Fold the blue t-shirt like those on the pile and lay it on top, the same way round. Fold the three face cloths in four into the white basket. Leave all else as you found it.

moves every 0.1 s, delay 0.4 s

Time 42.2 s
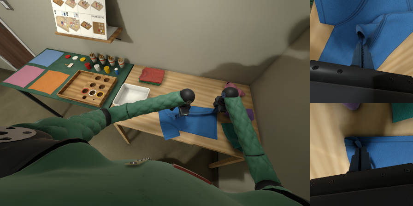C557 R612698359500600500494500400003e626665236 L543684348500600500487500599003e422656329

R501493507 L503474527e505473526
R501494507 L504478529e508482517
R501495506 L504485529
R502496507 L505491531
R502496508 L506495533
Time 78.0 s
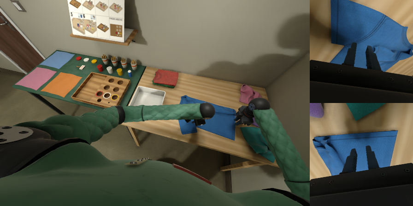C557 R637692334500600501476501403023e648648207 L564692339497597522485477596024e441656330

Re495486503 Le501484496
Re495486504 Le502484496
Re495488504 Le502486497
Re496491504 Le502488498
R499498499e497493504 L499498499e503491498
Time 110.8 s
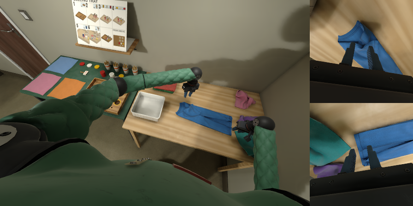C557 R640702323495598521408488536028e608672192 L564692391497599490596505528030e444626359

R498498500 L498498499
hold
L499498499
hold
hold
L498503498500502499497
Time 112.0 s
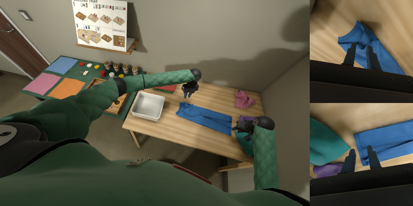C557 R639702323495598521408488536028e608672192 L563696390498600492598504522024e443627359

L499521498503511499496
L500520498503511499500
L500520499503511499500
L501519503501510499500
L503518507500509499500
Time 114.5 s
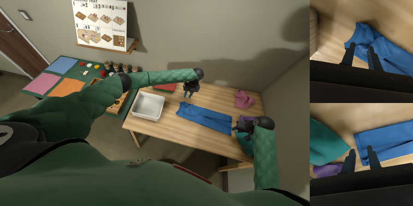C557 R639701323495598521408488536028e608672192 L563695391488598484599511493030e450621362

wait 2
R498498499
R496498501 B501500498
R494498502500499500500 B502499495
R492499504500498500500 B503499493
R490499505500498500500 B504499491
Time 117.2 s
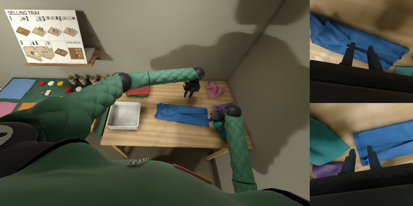C557 R599702342490598519401488511028e600677208 L563694390487598483599512494030e452621362

R486498503500498500500 B505498488
R488499502500498500500 B504499490
R491499501 B503499492
R493498500500499500500 B502499495
R496498500 B502500497
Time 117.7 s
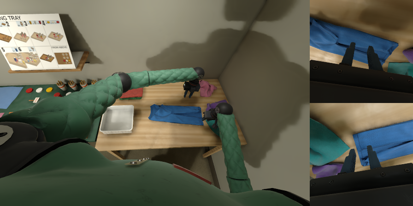C557 R590702344489598518401488505028e598678211 L563694390487598483599512494030e452621362

hold
hold
hold
R499498499
hold
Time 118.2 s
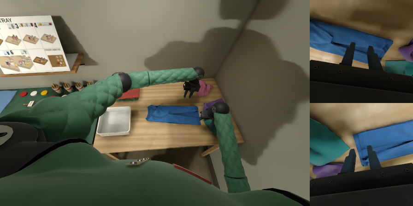C557 R586702345489598518401488503028e597678213 L563694390487598483599512494030e451621362

hold
R499502501 L507501496
R500506502500500500503 L515505492
R501510503 L523510488
R501513503500501500500 L528514487500501500503
R500516503 L530518486
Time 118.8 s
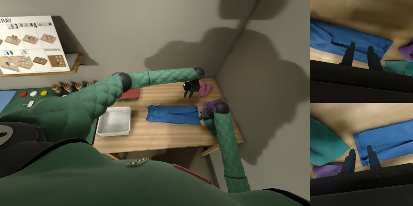C557 R586702345489598518401488503028e597678213 L564694390487598483599512494030e452622361

R500516502 L527521487
R499517501 L524525488501501499500
R498517500 L521527490
R498517499 L517530493
R499517499 L513532494
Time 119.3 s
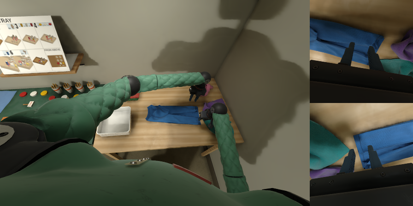C557 R587709347488598517401488503031e596679213 L578702384486598483599512493033e468625356

R500514499 L506523496
R499511499 L501514498
R498508499 L498508499
R499506500 L498505499
R499503500 L499503499
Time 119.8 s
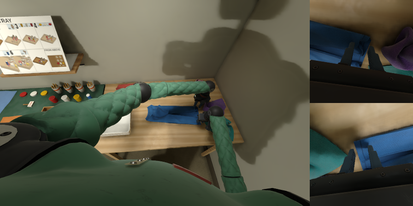C557 R587720348489598517401488503031e595679212 L588719380487598483599512492033e481630348

R499502500 L500502499
L500502499500500500503
L500502499500500500503
hold
hold
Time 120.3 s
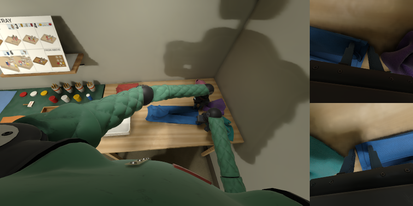C557 R587723348489598517401488503032e595679212 L588723380487598484599512492033e482631347

hold
hold
hold
R499502500501500501497 L499502499500500500497
R498502500501500500493 L499502500500500500493
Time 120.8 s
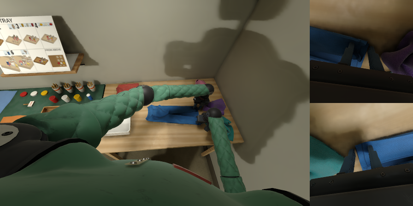C557 R587723348489598517401489504031e595679213 L589723381487598484599512492034e483631348

L497502500
R497502500500500501489 L496502500500500500494
hold
R496501500500500501494 L496501499500500500495
L495501499
R496501499501500500497 L496501500500500500496
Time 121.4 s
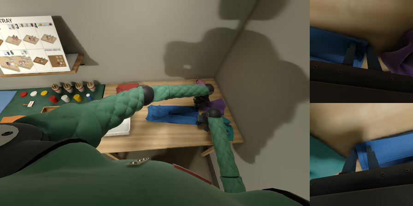C557 R587723348490598518401489504021e594679213 L588723381487598484599512492021e482631348

R496501499 L496501500
R497501499500500500497 L496502499500500500496
hold
R498501500500500500497 L497502499500500500497
L496502499
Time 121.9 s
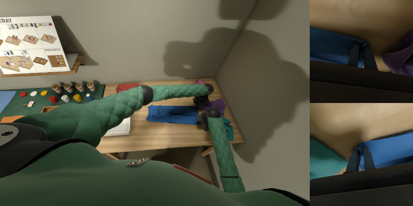C557 R586723348489598518401488504012e594679212 L588723381487598483599512492013e481631348

R497501499
hold
hold
L497502499
hold
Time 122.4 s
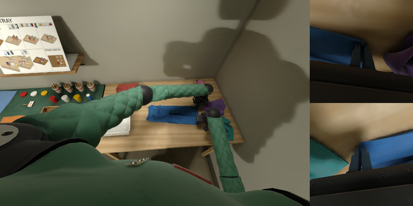C557 R585723348489598518401488504004e594679213 L587723381487598484599512491006e481631348

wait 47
L497501499
R498496499 L496496499
R497489499 L495490499e499495504
R495483500 L494483500e497493507
R495481500 L494480500500499500495e497493506
R496486499 L496486499
hold
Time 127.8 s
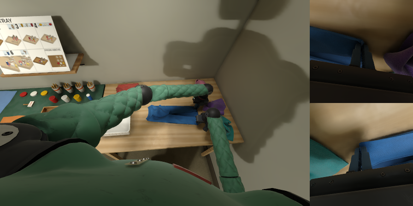C557 R585722348489598518401488504004e593679212 L586722380487598483599512492005e478630349

hold
hold
hold
L499498499
hold
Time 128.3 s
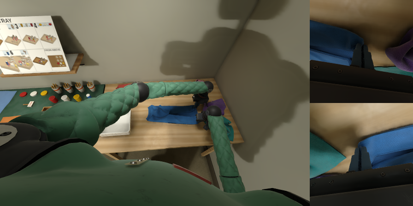C557 R584717348489598518401488504004e594679212 L585717380487598483599512492003e476629351

hold
hold
hold
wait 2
R500499499 L500499499
hold
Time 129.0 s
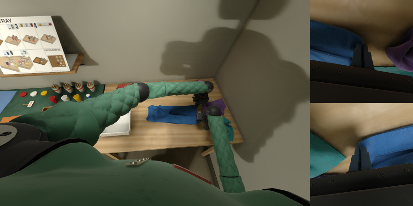C557 R583717348489598518401488504004e593679212 L585717380487598483599512492003e476629351

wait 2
R499493499 L498492500500500499500
R497487499500500498500 L497486499500500498500
R493480500500501497500 L493479499500500497500
R489475500500501496500 L489475500500499496500
R485472500500500496500 L485472501500499496500
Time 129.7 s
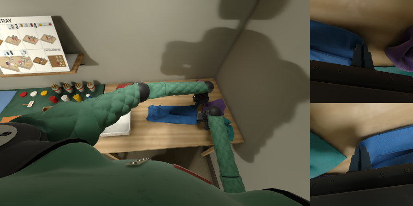C557 R584717348489598518401488504004e594679212 L585717380487598483599512492003e475629351

R482472501500500496500 L482471500499499496500
R478472501500501496500e489504517 L479472500499499496500
R475474500500501495500 L475474500499500496500
R473476500499501495500 L472475500500500495500
R471477501499501496500 L471477500500499495500
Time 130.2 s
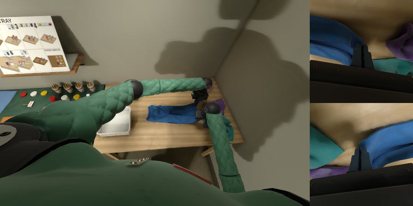C557 R579705348495598518400494505004e593680216 L580704380493598483600506493003e462627356

R468479501500501496500 L469479501499499496500
R468483501500501495500 L468482501499499496500
R466485501500501496500 L466485500499499496500
R463486501500500496500 L463486501500499496500
R463490501500500496500 L463489501500499496500
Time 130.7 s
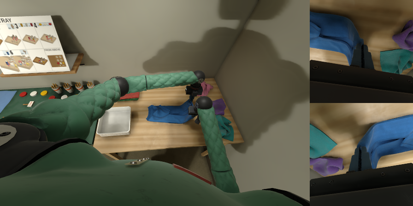C557 R565691349504598517400503507004e586681224 L566691381502599483600497494003e441626359

R463492501500501496500 L463492500499499495500e461496496
R462495501499501495500 L463495500499500495500e461497494
R462498501499501495500 L463497501500500496500
R463501501500501496500 L462500501500499496500
R464502501500500496500 L464502501499499496500
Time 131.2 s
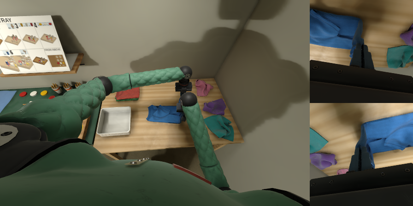C557 R546685350512598517401511508004e576682232 L547684382510598482599489496003e418625357

R465505500500500496500 L465506500499499496500
R467508500500501496500 L467508500500499495500
R467511500500501496500 L467511500500499496500
R469512500500501496500 L469511500500499496500
R471515500500501497500 L471515500500499496500
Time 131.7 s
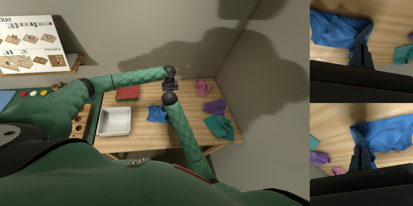C557 R526685351521596516402520509004e566683239 L527684383518597482598481498003e396624351

R473517500500500497500 L473517500500499495500
R474519500500500496500 L475519500500499495500
R477521500500501496500 L477520501500499496500
R480522500500501496500e488497509 L480522500500500496500
R483523500500501496500 L483523499500500496500
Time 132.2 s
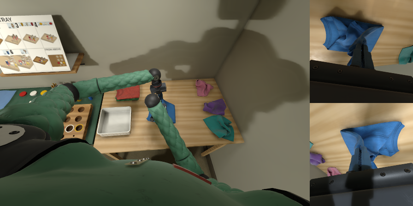C557 R509693352529595515404527511004e555682242 L510692384527595482596473499003e380624342

R486525500500501496500 L486525499500499496500
R489526499500500496500 L489526499500499496500
R493524499500500496500 L492523499500499496500
R496521499500501497500 L495521499500499496500
R498516499500501498500 L498516499500499497500
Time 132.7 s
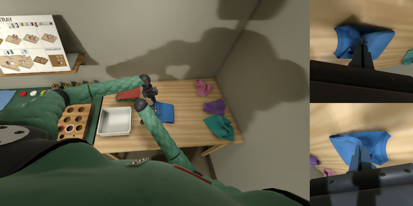C557 R497706352537592514407535512004e549682245 L499705385535592482594465500003e372626334

R499512499 L500511499500499498500
R500506499 L501505499
hold
hold
R501498499500500499500
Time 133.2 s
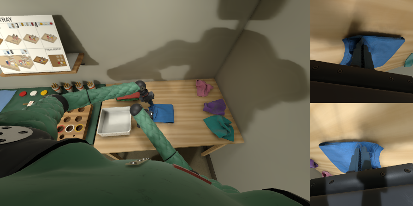C557 R494718353543589513410541513004e547681245 L495717384541589481591459502003e372630330

hold
hold
L502498499
hold
hold
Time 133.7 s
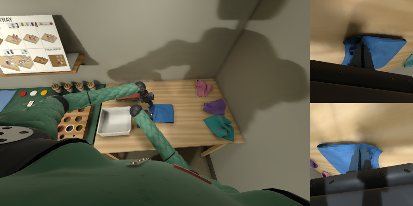C557 R494719353543589513410542513004e547681245 L495718385541589482591458502003e372631329

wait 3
R502498499501500500509 L503498499500500500510
R505497498501500500520 L505497499500500500521
R507496498 L506496499
R506496499 L506496499
R501497499 L502497499
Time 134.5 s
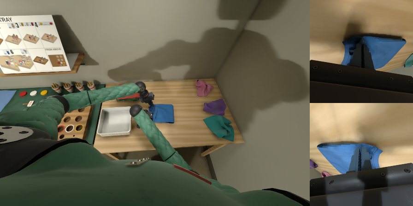C557 R494719353543589513410542513005e547681245 L496717385541589482591458502012e372631330

R497498499 L497498499
R493497499 L493497499
R491496499 L491495499
R490493499e494497511 L490493500
R491489500500499501507e501497516 L489491500500500501505
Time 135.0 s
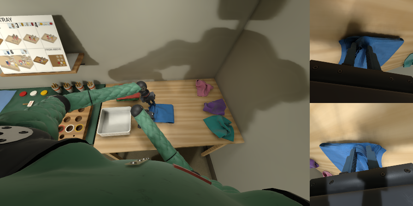C557 R495718352543589513410542513024e547681245 L497717385541589482591458502024e372631330

R499479502500495506500e511499512 L489486501500495504500
R508471504499490511514 L490483502499490507509
R514470506499488512500 L490482503499488509500
R515474507499488512503 L490483503499488509505
R515483507499487510500 L492486503499488509500
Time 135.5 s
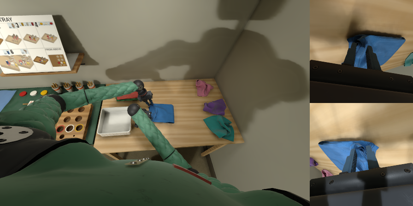C557 R491713353540591515408539510031e549681248 L492713385540590483592460505029e368627329

R516490509499486508500 L494489502499488508500
R518495510498485506500 L497493501498488507500
R519496510497484505500 L499497499497487506500
R521496510497484505500 L500498498496487505500e507501505
R522496510498484505503 L501499498496487504503
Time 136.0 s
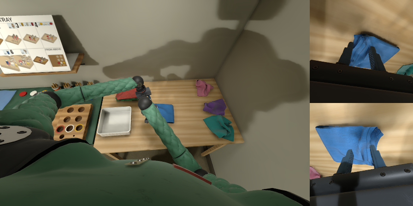C557 R499702358516597520403519486041e561681248 L486705388528595489593476528038e365623331

R523497510498484505500 L501498499496486504500
R523497511497484505500 L501498499496486504500
R522496512497484504500 L502498499496486504500
R521498512498484504500 L502499499496486504500
R521498512498484505500 L501499499496487503500
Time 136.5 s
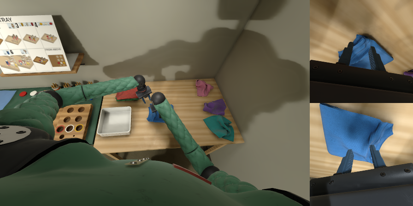C557 R510700363501598517411509456044e576679251 L485705387522597488584487552041e367624332

R519498511497484505500 L502499499496487503500
R517497511497484504500 L503498499496486504500
R515498510497484504500 L503498499496486504503
R514499511497484503500 L503499499496486504500
R512500510496484502500 L504499499496487504500
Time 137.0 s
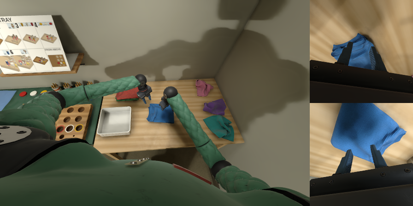C557 R521700370488599511429499430044e589675258 L486705388519597486568498573041e369626332

R511500511496484501500 L505498499496487504500
R511502511496484501500 L506498500497486504500
R510502510496483501500 L507498500497486504500
R509502510496484501500 L508498499496486503500
R509503511496484500500 L509498499496486503500
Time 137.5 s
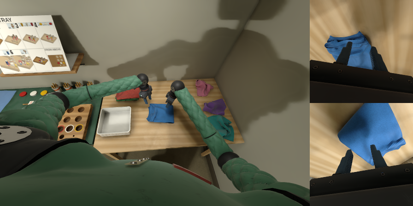C557 R528700377482598499454491412044e597669268 L487705388515597482547509588044e372629333

R507504510496484500500 L509498500496487504500
R506503509496485501500 L509498500496488504500
R505503508496487501500 L509498500497489503500
R504503506497490500500 L507498500498491502500
R503501504499493500500 L505498499499494502500
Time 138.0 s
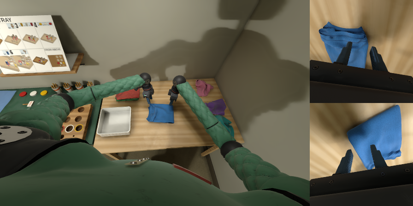C557 R532703383484598485483482403044e601662280 L492705388514597479521518596044e378632333

R501500501500496500500 L503499499499497501500
R501498499
R501498499500500500500
hold
R500499499 L501499499
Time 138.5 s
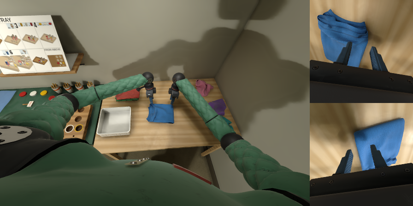C557 R534705386486597478501478402044e601658286 L495705388513596477506522597044e381634334

R500503498 L503502498
R499507497500501500496 L506505498500501500497
R498510496501501500500 L508509497
R498513496501501500492 L510513497501501500500
R499516496501502500500 L509516496501501500500
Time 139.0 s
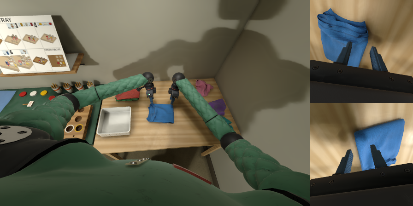C557 R534705386486597478501478403044e601658286 L495705388513596477506523597044e382634334

R500518496 L507517496500501500500
R500518496 L505518497
R500518497 L504519497
R500515498 L502515497
R501511499 L501511498
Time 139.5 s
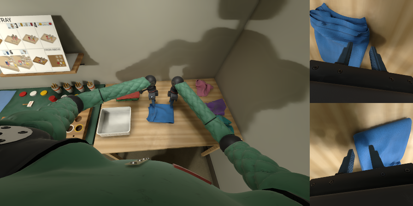C557 R532714385486597479498479402036e599660284 L499713387513596477508522597041e386638333

R501507499 L501507499
R500504499 L500505499
R500503499 L500503499
R500503499 L501502499
hold
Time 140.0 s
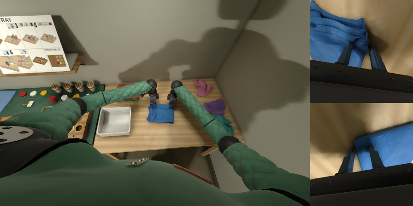C557 R533722384486597479498479402036e598662283 L500722386513596476508523597041e389641332

hold
R501502498500500501497 L501502498500500500494
R501502497500500501493 L501502497500500500490
R501502497500500500500
R500501497500500500496 L501502496499501500489
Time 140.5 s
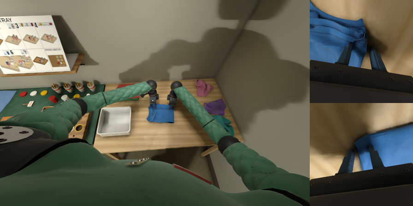C557 R533723385486597480498479402035e598662284 L500723387513596477508522597041e390641333

R500501496 L501501496
R500501496500500500494 L501501496500500500493
L501501495
R501501497500500500495 L500500496500500500496
R501501497
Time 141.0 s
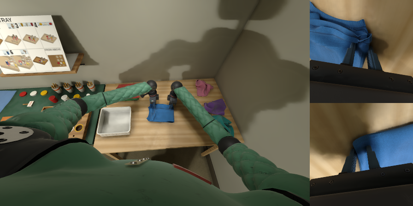C557 R533723384485597480498479402025e598662283 L500723386513597477508522597028e389641332

R501502497500500500495 L500501498500500500494
R501501497 L500501497
R501502497501500500496 L500501497500500500496
R501502497 L500501497
R501502497500500500495 L500501497500500500495
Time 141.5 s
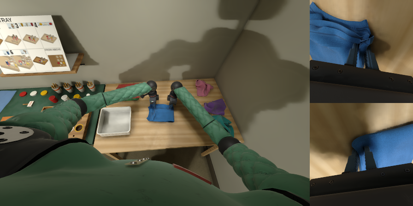C557 R532723384486597479498479402013e598662282 L500723385513596477508522597013e389641332

R501502497500500500495 L500501497500500501495
hold
L501502498
hold
hold
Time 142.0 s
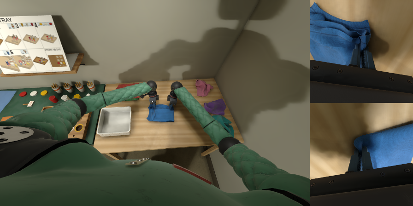C557 R532722383486597480498479402006e599662282 L500722385513596477508523597007e389641332

R501502497 L500501498
R501497497501500500500 L500496497502499500500e499498502
R501491496502501500490 L501490497504499499500
R501484495504501500500 L501483496506499499500
R501480494506501500500 L500479495507499500500
R500477494507501500500 L500477494507499500500
R500478494506501500500 L500477494506499500500
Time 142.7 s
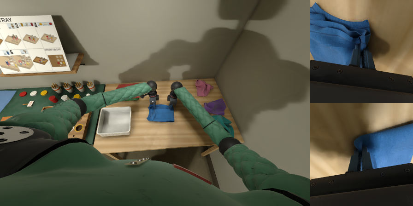C557 R532721383486597481498481402006e600662280 L500721384513597478508521598007e387640332

R501486496 L501485496504500500500
R501495498501500500500
hold
hold
hold
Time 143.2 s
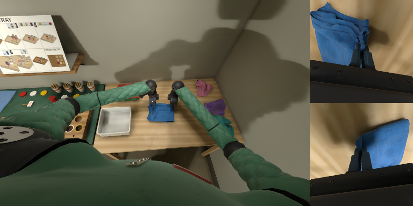C557 R532711380486599492496491400005e605663276 L500711382514599490506509599006e381637331

L500498498
hold
R502499498 L500498498
L500499498
R501499499
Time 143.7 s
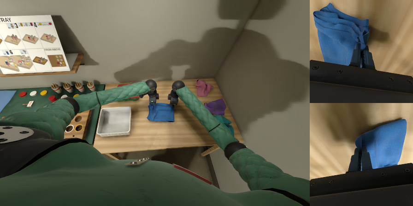C557 R532711380486599492496491400005e605663275 L500711382514599490506509599006e381637330

hold
hold
R501494494501500500500 L501494495501500500500
R501488489502500500500 L501489490502500500500
R502483485503500500500 L501483485503499500500
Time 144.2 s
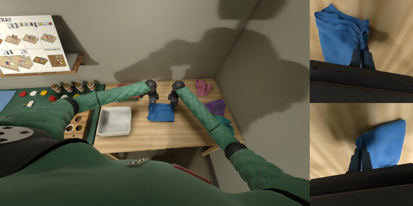C557 R533711380486599492496491400005e605663275 L500711382514599490506509599006e381637330

R502479484503500500500 L501479483503499500500
R501476485503501500500 L501476484503500500500
R500474487504501499500 L500475487503500500500
R499473492504500499500e502499499 L499474492504499500500
R498471496504500500500 L498472496505499500500
